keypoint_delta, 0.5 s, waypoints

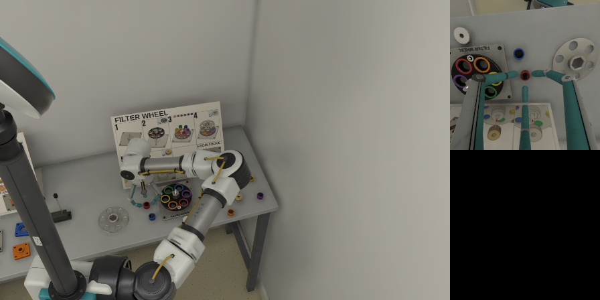R -246 1491 993, 0 100 0, -96 0 29, 36, tips 0 -25 200, 21 12 199, -21 12 200. Base. Camera 1531, 3 76 64, 100 -4 0

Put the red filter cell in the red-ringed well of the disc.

R500522501503501500495500502i500500500m500500499 B500500500
